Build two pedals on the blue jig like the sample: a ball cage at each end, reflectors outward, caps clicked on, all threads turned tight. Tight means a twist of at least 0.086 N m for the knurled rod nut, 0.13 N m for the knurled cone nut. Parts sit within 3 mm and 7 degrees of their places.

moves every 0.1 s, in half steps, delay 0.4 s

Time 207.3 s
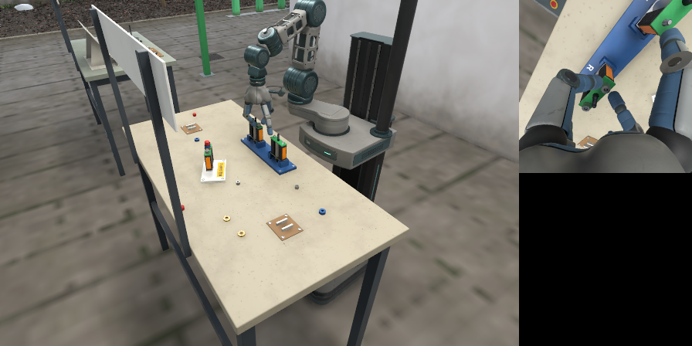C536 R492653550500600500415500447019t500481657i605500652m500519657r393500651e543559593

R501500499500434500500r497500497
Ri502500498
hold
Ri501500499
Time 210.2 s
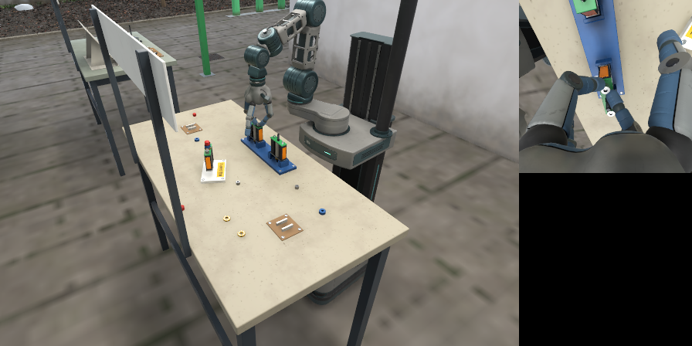C536 R492653550500600500409500542010t500486656i600500655m500515657r399500655e543559593

R500500500500408500500
R500500500500398500500
R500500500500396500500
R500500500500396500500i511500494m500502500r489500493
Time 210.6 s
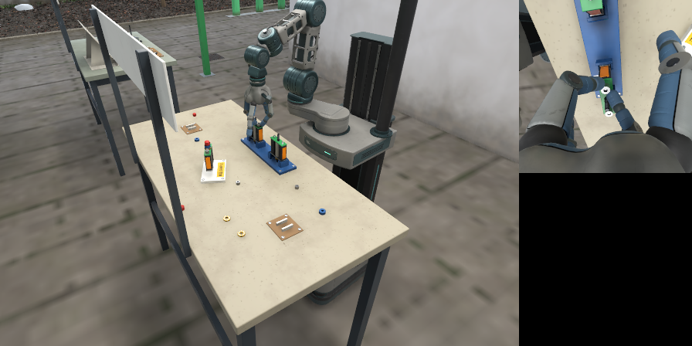C536 R492653550500600500404500530013t500484657i600500654m500516657r398500654e543559593

R500500500500396500500t500499500i514500492r487500492
R500500500500396500500i518500488r487500491
R500500500500396500500t500499501i515500489r489500491
R500500500500396500500t500499501i511500492
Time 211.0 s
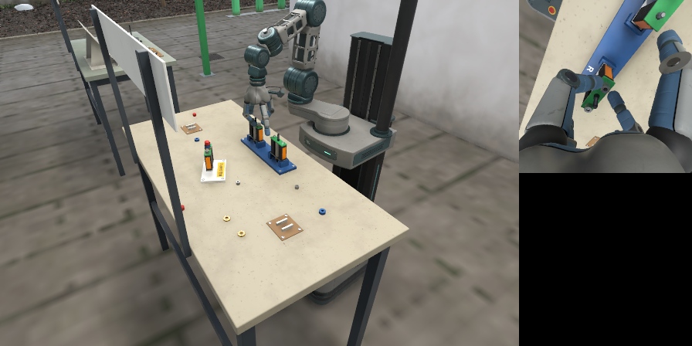C536 R492653550500600500410500456017t500482657i600500654m500518657r398500654e543559593

R501500499501416501500i507500495r494500495
R501500499501456501500r495500495
Rr496500496
Ri501500499
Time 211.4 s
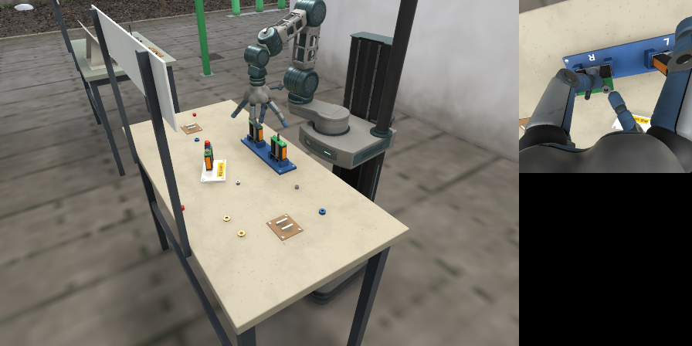C536 R492653550500600499477500403020t500480657i620500641m500520657r382500643e543559593

hold
Rt500505500m500496500
hold
Rt500506500
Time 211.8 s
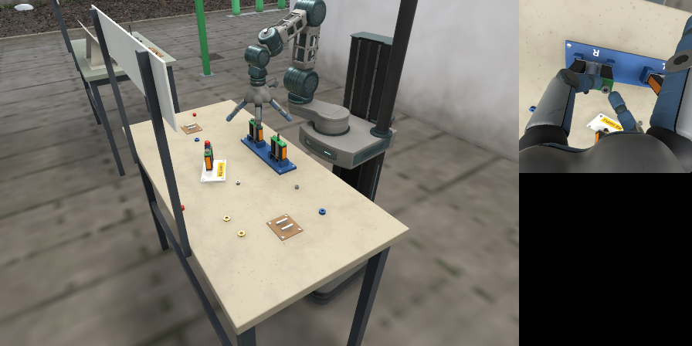C536 R492653550500600500496500400020t500480658i624500639m500520657r377500639e543559593

R500500500500502500500t500506500m500496501
R500500500500522500500t500500499m500496500
R500500500500560500500t500502499m500499500
R500500500500592500500t500505497i499500501m500494496r502500502
R500500500500602500500t500509496i496500504m500490494r505500504
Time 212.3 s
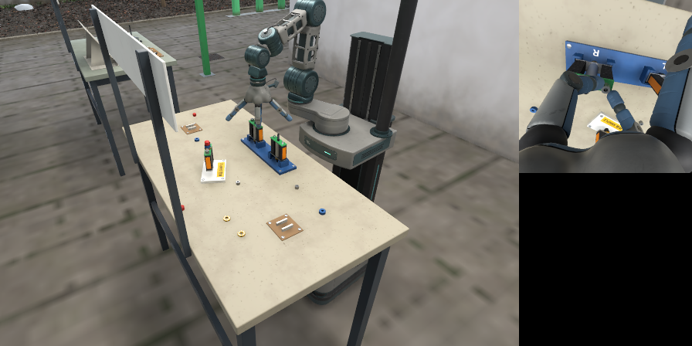C536 R492653550500600500496500400013t500484658i624500638m500516657r376500638e543559593

R500500500500604500500t500510495i493500506m500488493r507500506
R500500500499604499500i493500506r507500505e496498501
R499498499499604499500t500508496i493500506m500488493r507500505
R500498500499604501500i493500505m500488494r507500505
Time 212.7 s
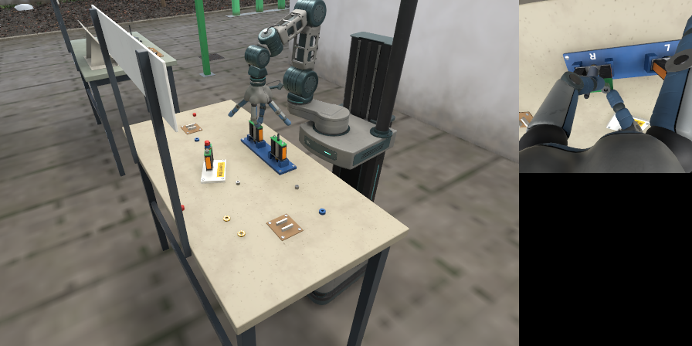C536 R492653550500600500457500410011t500485658i624500638m500516658r377500638e543559593

R499500499500604500500i493500505r507500505
R500500500500604500500i493500505r507500505
R500500500500584500500i493500505r507500504
R499498499500544500500i494500504r507500504
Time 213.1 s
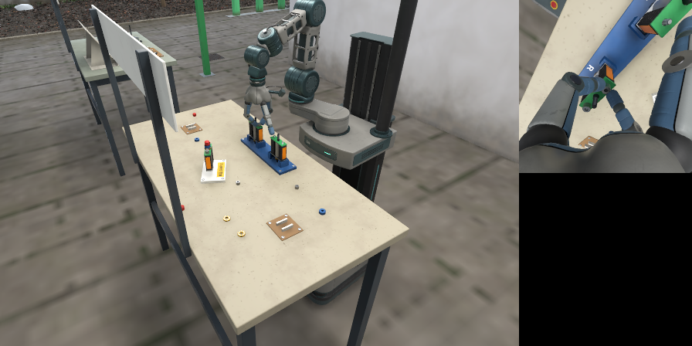C536 R493653550500600500406500465009t500487657i617500644m500515657r384500644e542559593

Ri497500501r507500504
Ri501500499
Ri499500500r505500503
Rt500504498m500493497r501500501
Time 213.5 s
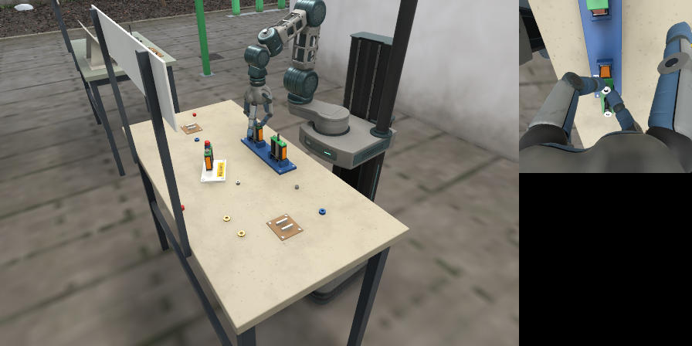C536 R493653550500600500407500536009t500487657i609500650m500515657r392500650e543559593

Rt500501500i499500501m500499500r498500499
R500500500500480500500t500498500m500502500r497500498
R500500500500438500500t500496500m500504500
R500500500500408500500m500504499
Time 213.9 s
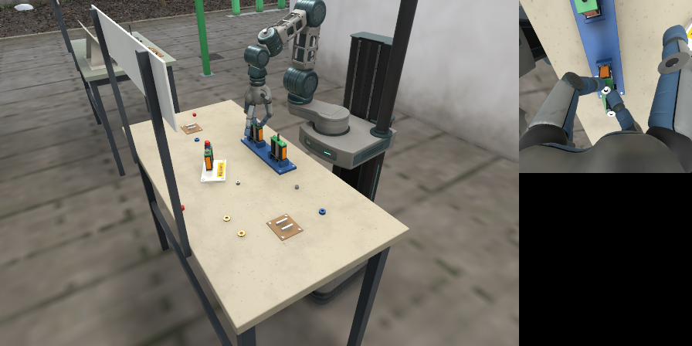C536 R492653550500600500409500541009t500487657i606500652m500515657r399500654e543559593

R500500500500398500500
R500500500500396500500m500501500
R500500500500394500500t500498500i508500494r491500495
R500500500500396500500i510500493r485500491
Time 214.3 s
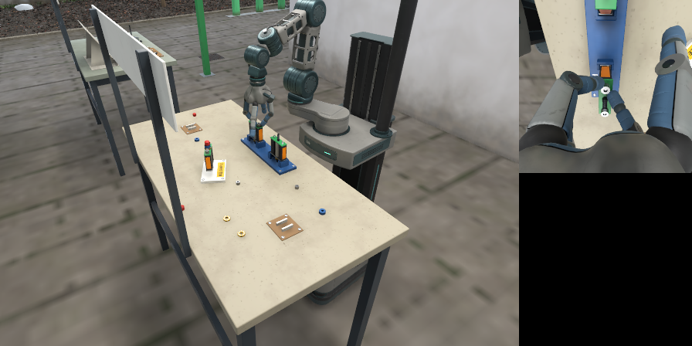C536 R492653550500600500401500512015t500483658i606500652m500518657r397500653e543559593

R500500500500396500500i511500492r485500490
R500500500500396500500i512500491r488500491
R500500500500396500500i509500492r493500494
R500500500500416500500i507500494r495500495
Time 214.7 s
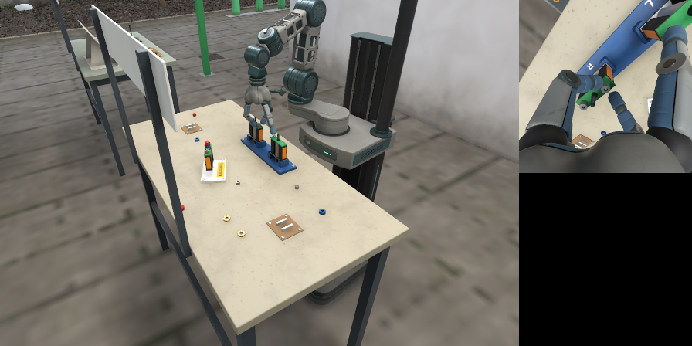C536 R492653550500600500421500439019t500481658i609500650m500520657r393500650e543559593

R500500500501456501500r497500497
hold
R501500499500500500500i501500499
hold
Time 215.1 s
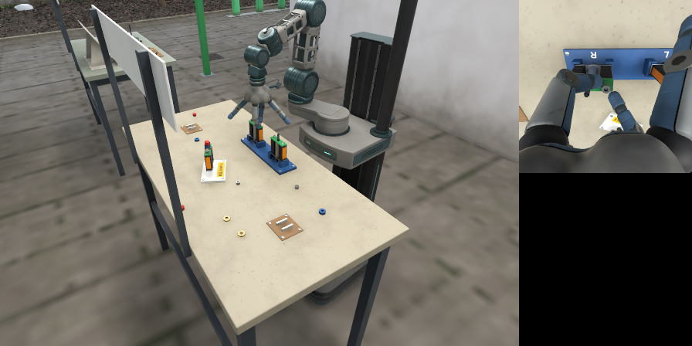C536 R492653550500600500491500400020t500480658i622500640m500520657r378500640e543559593

hold
Rt500505500m500495500
hold
R501500499500502500500t500505500m500495500
R501500499500510500500t500505500m500495500
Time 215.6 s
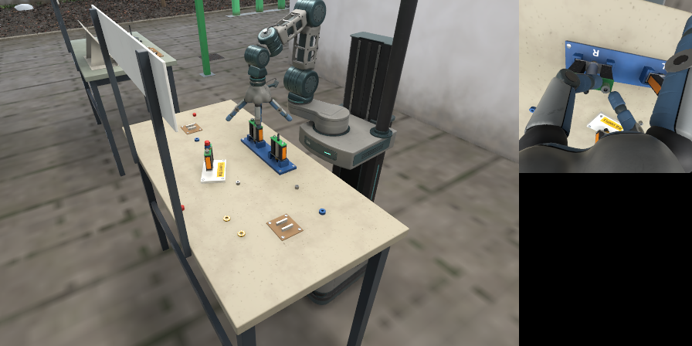C536 R492653550500600500496500400020t500480658i624500639m500520657r377500638e543559593

R500500500500544500500t500502499m500499499
R500500500500582500500t500505497i499500501m500495497r501500501
R500500500500600500500t500507496i496500504m500490494r505500504
R500500500500604500500t500508495i493500506m500487493r507500506
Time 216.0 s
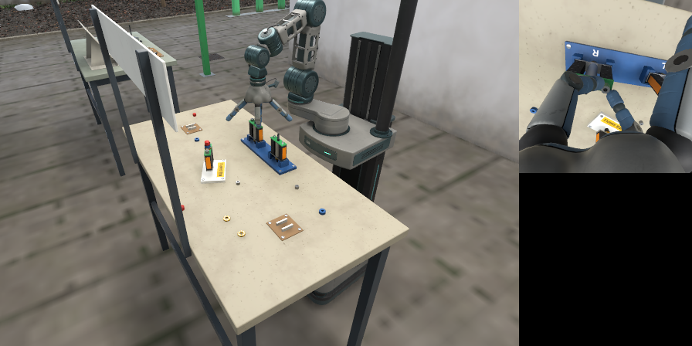C536 R493653550500600500494500400012t500484658i624500638m500516658r377500638e543559593

R500500500500604500500i493500506m500488494e496496501
R500500500500604500500i493500506r507500505
R500498500500604500500t500507497i493500505r507500505
R500498497500604500500i493500505r507500505
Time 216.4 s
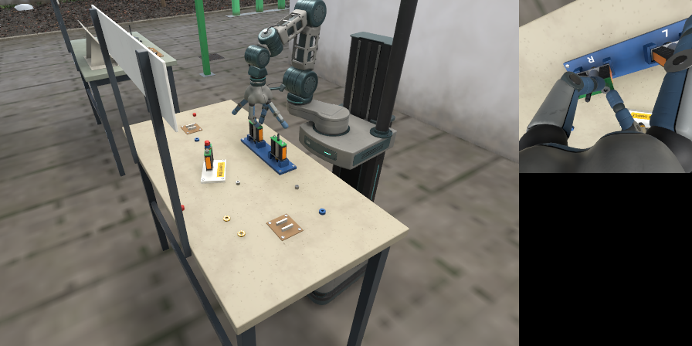C536 R493653550500600500439500421010t500486657i622500640m500515657r379500640e543559593

R501500499500602500500i494500504r507500505
R500498500499596501500i493500504r507500505
R500498500499560501500i494500504r507500504
R500500500500522500500i494500504r507500504
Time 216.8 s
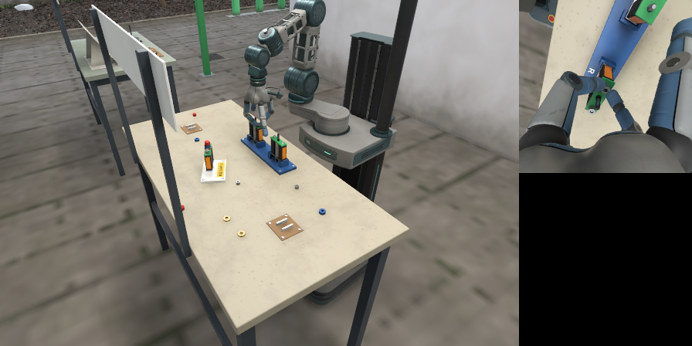C536 R492653550500600501401500486010t500486657i613500647m500515657r387500646e543559593

Ri494500503r507500504
Ri498500501r507500503
Rt500505498m500491496r504500502
Rt500502499i502500499m500497499r499500499
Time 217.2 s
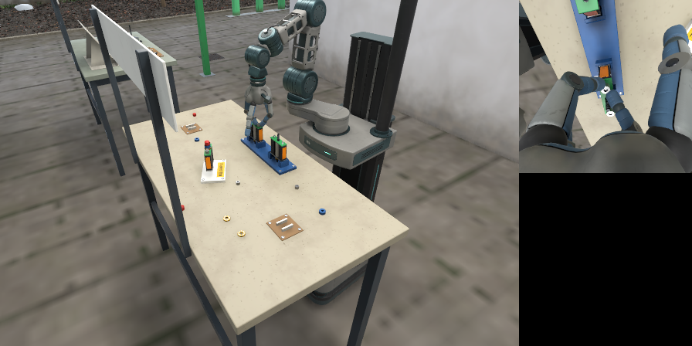C536 R493653550500600500409500541009t500486657i605500652m500515657r396500652e543559593

R500498500500492500500t500499500i502500499m500501500r495500498
R500498500500456500500t500497500m500503500
R500500500499418499500t500496500m500504500
R500500500499400499500
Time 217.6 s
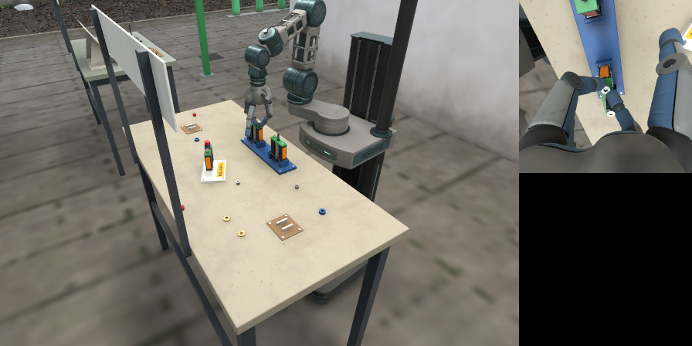C536 R493653550500600500409500541010t500486657i603500653m500515657r401500655e543559593

R500500500500396500500i503500498m500502500r498500498
R500500500500394500500t500499500i511500493r489500493
R500500500500396500500t500499500i513500491r486500491
R500500500500396500500i512500491m500501500r486500490
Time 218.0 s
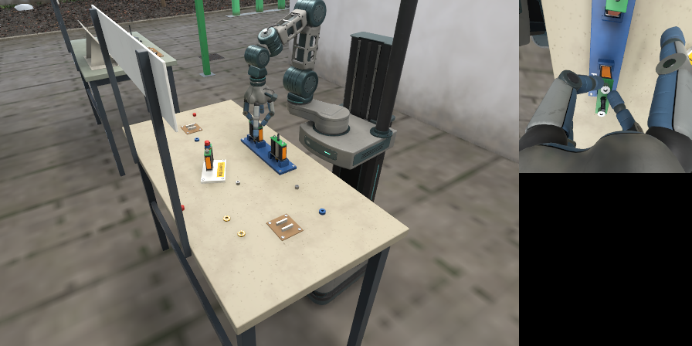C536 R493653550500600500400500492018t500482657i604500653m500518657r396500653e543559593

R500500500500396500500i508500493r489500491
R500500500500396500500i506500495r493500494
R500500500501404501500i506500495r495500495
R501500499501440501500
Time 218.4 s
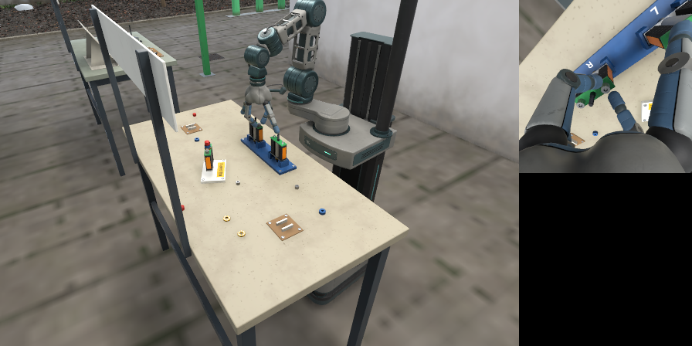C536 R493653550500600500428500430019t500481657i614500646m500519657r386500647e543559593

R500500497500478500500
hold
hold
Rt500505500m500495500
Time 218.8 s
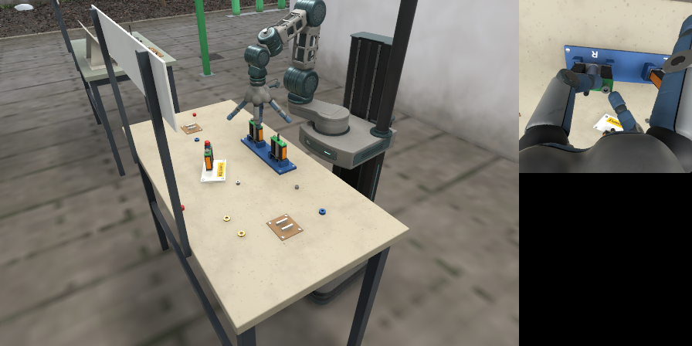C536 R493653550500600500492500400020t500480657i622500640m500520657r377500639e543559593

hold
R499500501500502500500t500505500m500495500
R499500501500508500500t500501500m500495500
R500500500500544500500m500497500
R500500500500582500500t500504498m500495497
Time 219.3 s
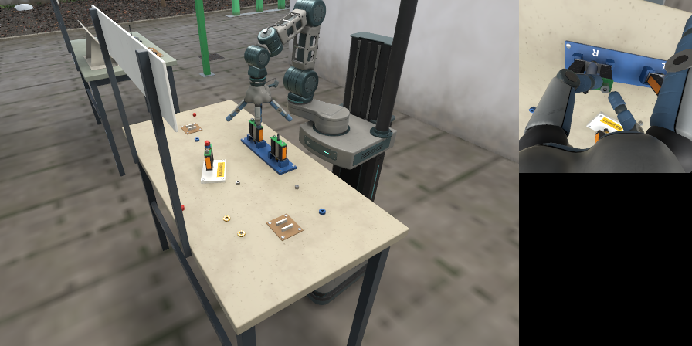C536 R493653550500600500496500400017t500483658i624500639m500518658r376500639e543559593

R500500500500600500500t500507497i497500502m500491495r503500502
R500500500500604500500t500510495i493500506m500488493r507500506
R500500500500604500500e496498504
R500498500500604500500i493500505m500488494r507500505
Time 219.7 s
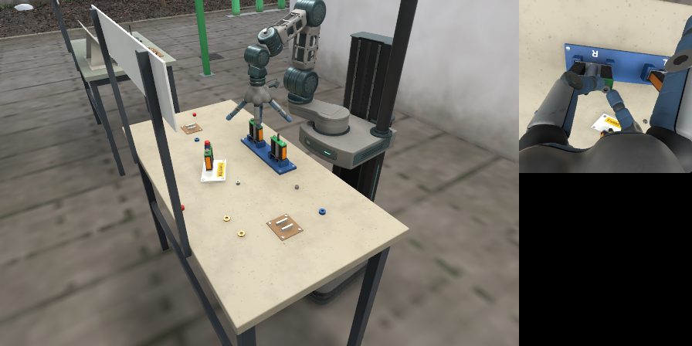C536 R492653550500600500482500402012t500484658i624500639m500515658r376500639e543559593

R501498499499604501500i493500505r507500505
R499500496500604500500i493500505r507500505
R500500500500604500500i493500505r507500505
R500498500500598500500i493500505r507500505
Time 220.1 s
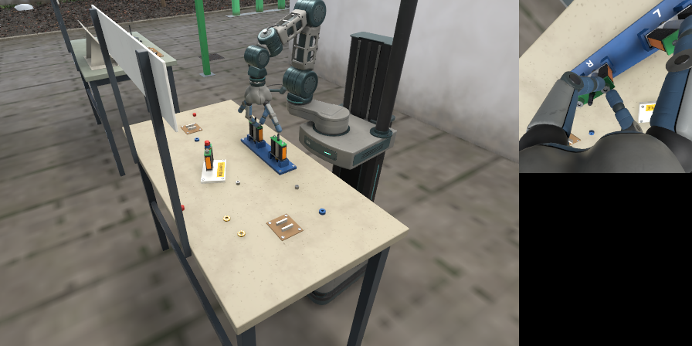C536 R492653550500600500419500441009t500486657i619500643m500514657r381500643e543559593

R500500500500560500500i493500504r507500504
R500500500500522500500i493500504r507500504
hold
Ri494500503m500487493r506500503
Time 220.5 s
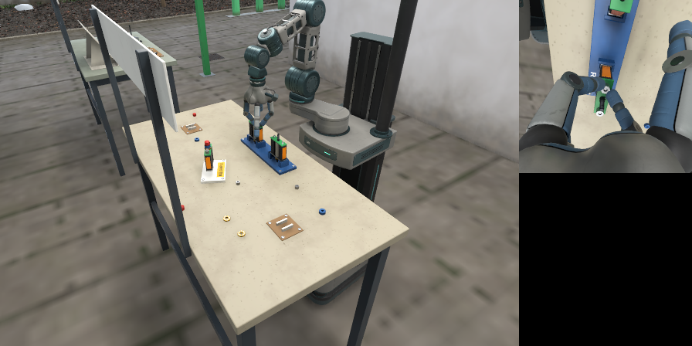C536 R492653550500600500401500515009t500486657i611500648m500514657r389500648e542559594

Rt500506498i496500502m500490495r504500502
Rt500502499i501500500m500497498r499500500
R500500500500492500500t500499500i503500498m500501500r497500498
R500500500500456500500t500497500m500503500
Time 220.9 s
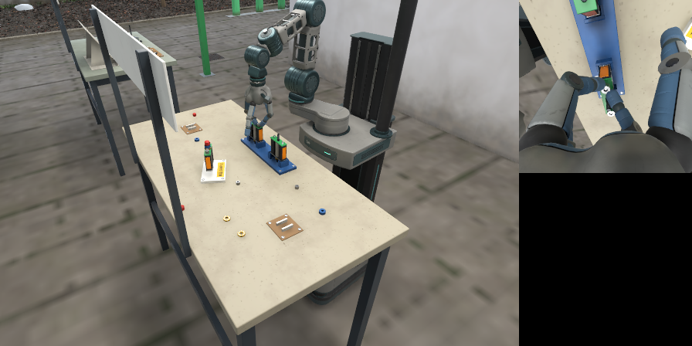C536 R493653550500600501409500542009t500486657i603500653m500514657r397500653e542559593

R500500500500416500500t500496500m500504500
R500500500500398500500
R500500500500396500500i502500499r498500499
R500500500500396500500t500499500i511500493r489500493
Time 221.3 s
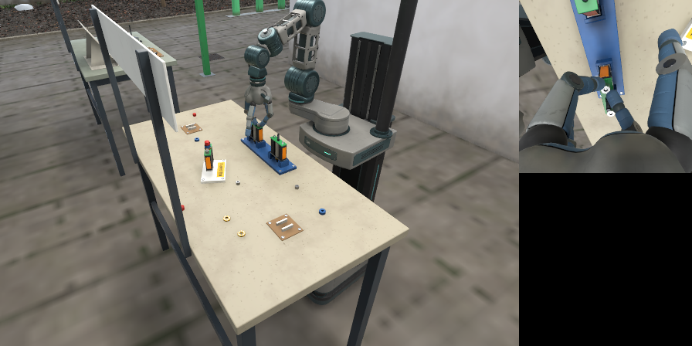C536 R492653550500600501408500539011t500485657i602500654m500516658r398500654e542559593

R500500500500396500500t500499500i515500490m500501500r485500490
R500500500500396500500t500499500i516500489r484500489
R500500500501396499500i512500491r488500491
R500500500501396499500
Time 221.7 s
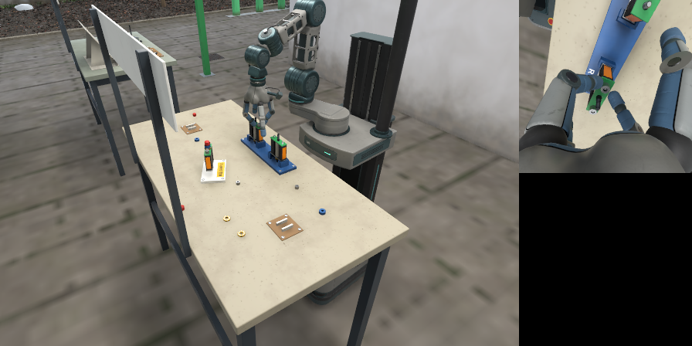C536 R492653550500600500404500472018t500481657i603500653m500519658r397500653e543559594

R499500499500404500500i504500497r496500497
R500500500500440500500i502500498r498500498
R500500500500478500500
hold
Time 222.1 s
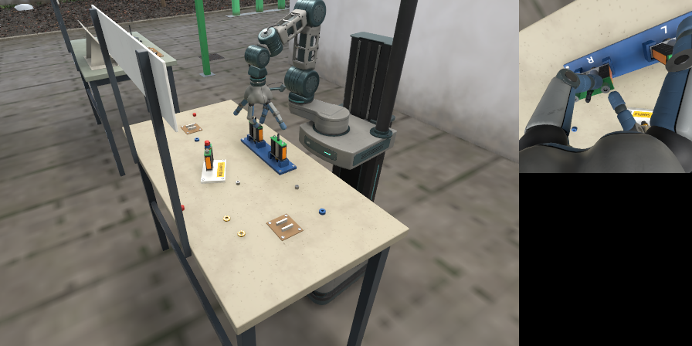C536 R492653550500600500451500413020t500480657i620500642m500520658r380500642e543559594

hold
Rt500505500m500495500
R501498499
R501500499500502500500t500505500m500495500
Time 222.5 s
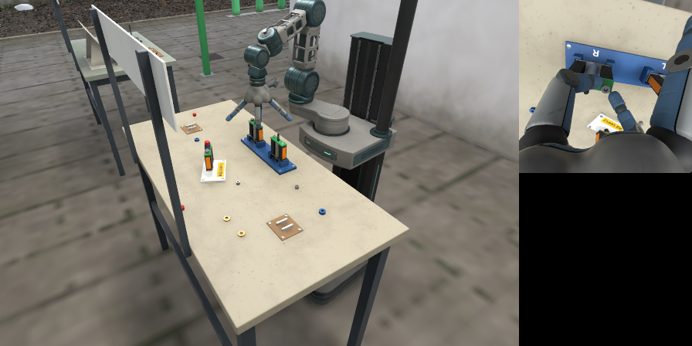C536 R492653550500600500496500400020t500480657i624500638m500520658r376500638e543559593

R500500500500510500500t500501500m500494500
R500500500500544500500m500494500
R500500500500582500500t500503499m500496498
R500500500500600500500t500507497i498500502m500493495r502500502
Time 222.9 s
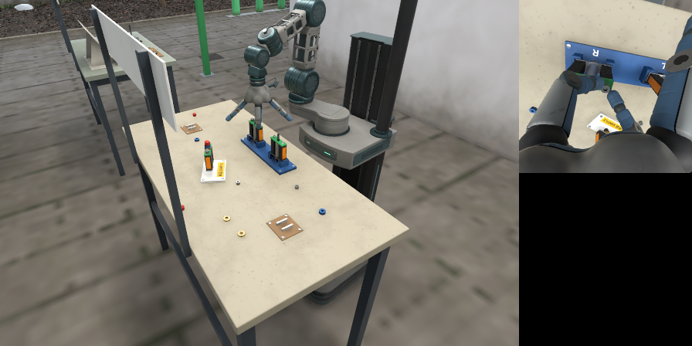C536 R492653550500600500496500400013t500484658i624500638m500516658r376500638e543559593

R500500500500604500500t500510495i494500505m500489492r506500505
R500500500500604500500i493500506m500488493r507500506
R500500500500604500500i493500506r507500506
R500500500500604500500i493500505r507500505e496496501
